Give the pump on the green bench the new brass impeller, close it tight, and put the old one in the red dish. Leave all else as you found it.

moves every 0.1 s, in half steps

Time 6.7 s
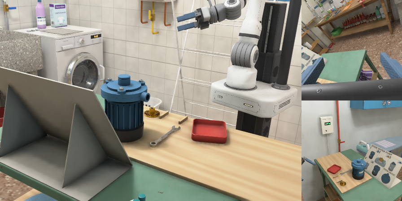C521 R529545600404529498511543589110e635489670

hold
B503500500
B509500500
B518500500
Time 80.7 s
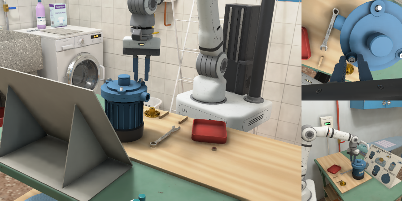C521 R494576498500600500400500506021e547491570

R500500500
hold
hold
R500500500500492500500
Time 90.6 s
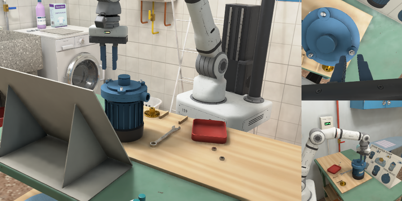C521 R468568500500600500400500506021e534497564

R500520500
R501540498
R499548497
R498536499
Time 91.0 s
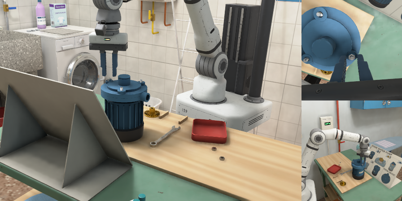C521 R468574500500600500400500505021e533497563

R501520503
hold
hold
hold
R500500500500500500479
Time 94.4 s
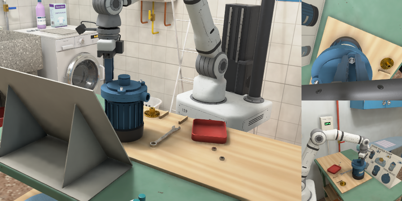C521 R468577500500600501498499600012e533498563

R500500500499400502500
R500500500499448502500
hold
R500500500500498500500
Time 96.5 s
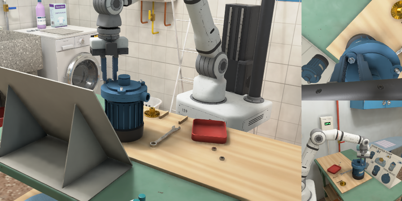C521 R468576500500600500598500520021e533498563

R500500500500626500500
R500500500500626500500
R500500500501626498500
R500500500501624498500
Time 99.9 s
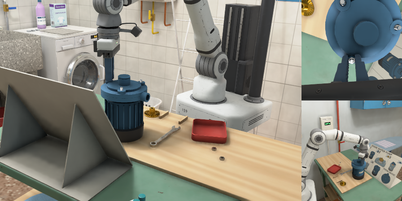C521 R468576500500600500500500400012e533498563

R500500500500376500500
R500500500500376500500
R498500499498374499500
R498500499498374499500
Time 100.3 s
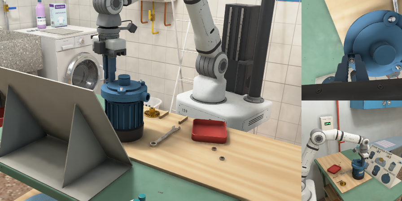C521 R468576500500600500576500435012e533498563

R501500498498374499500
R501500498499376502500
R501500498499376502500
R501500498498374499500
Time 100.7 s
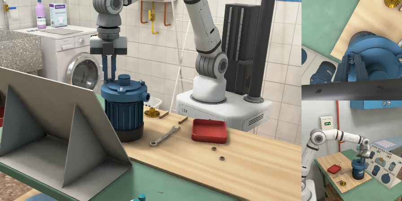C521 R468576500500600500600500506012e533498563

R501500498498374499500
R501500498500374500500
R501500498500376500500
R501500498500376500500
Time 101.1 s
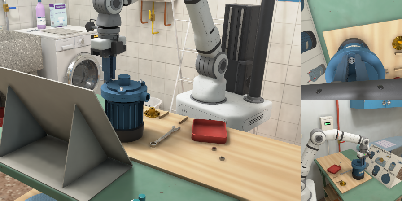C521 R468576500500600501550500586012e533498563

R501500498498376499500
R503500499498374499500
R503500499498382499500
R503500499500422500500
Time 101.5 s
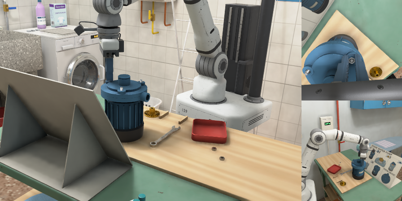C521 R468576500500600500468500595012e533498563

hold
hold
hold
R502500501500500500510
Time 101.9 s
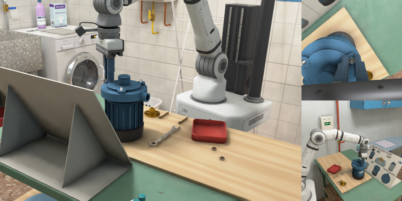C521 R468576500499600500454500589012e533498563

R502500501500500500509
hold
R500500500
R500500500500528500500
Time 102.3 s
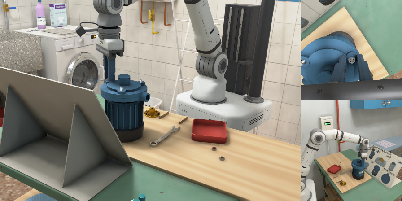C521 R468576500499600500455500589021e533497563

R500500500500574500500
R500500500500610500500
R500500500500622500500
R500498500500624500500
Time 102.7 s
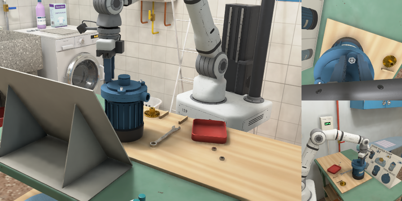C521 R468576500500600500527500596021e533498563

R500498500500626500500
R500500500500626500500
R502500501500626500500
R502500501501624498500
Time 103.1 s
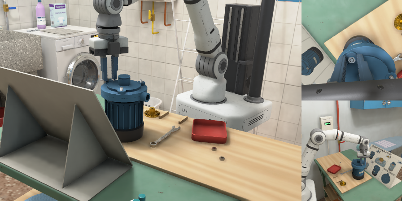C521 R468576500500600500591500540021e533498563

R500498500500624500500
R500500500500624500500
R500500500500626500500
R500500500500626500500
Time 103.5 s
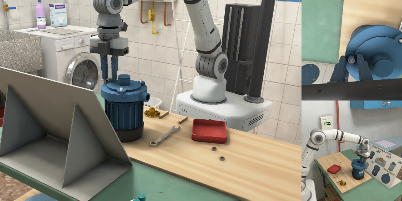C521 R468576500500600500590500456021e533498563

R500500500500626500500
R500500500500624500500
R502498501500624500500
R500500500500626500500
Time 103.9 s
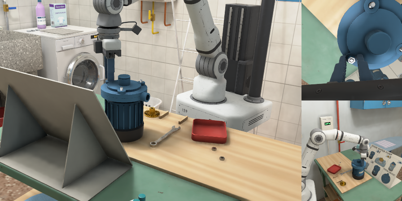C521 R468576500500600500524500403021e533498563

R500500500500626500500
R500500500500624500500
R500498500500624500500
R500498500500626500500
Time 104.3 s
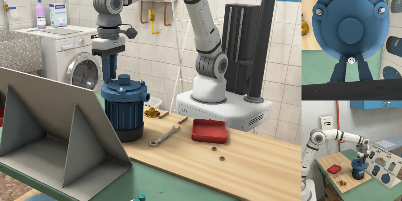C521 R468576500500600500441500419021e533498563

R500500500500626500500
R500500500500626500500
R500500500500624500500
R500500500500598500500
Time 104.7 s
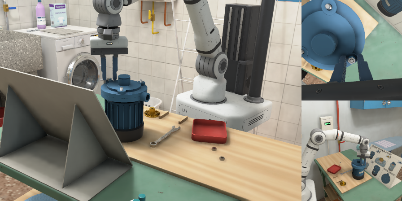C521 R468576500500600500402500482021e533498563

R500500500500552500500
R502500501500516500500
hold
hold
R500498500500500500479
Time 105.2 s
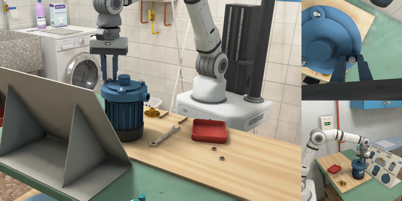C521 R468576500500600500400500505021e533498563

hold
hold
hold
R500500500
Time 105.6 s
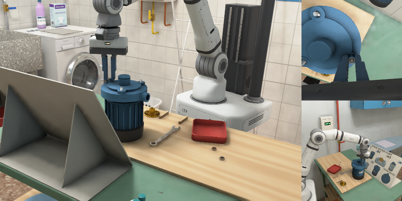C521 R468576500500600500400500506012e533498563

hold
R500500500500492500500
R500500500500452500500
R500500500500406500500
R500500500500380500500
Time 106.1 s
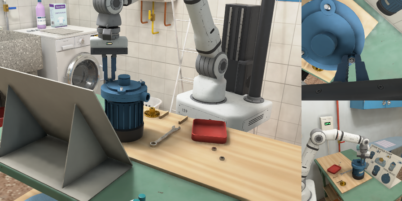C521 R468576500500600500403500474012e533498563

R500500500498376499500
R500500500498376499500
R500500500500374500500
R500500500500374500500
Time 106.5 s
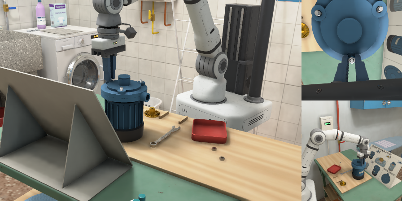C521 R468576500500600500457500410012e533498563

R500500500500374500500
R500500500500376500500
R500500500500376500500
R500500500500374500500
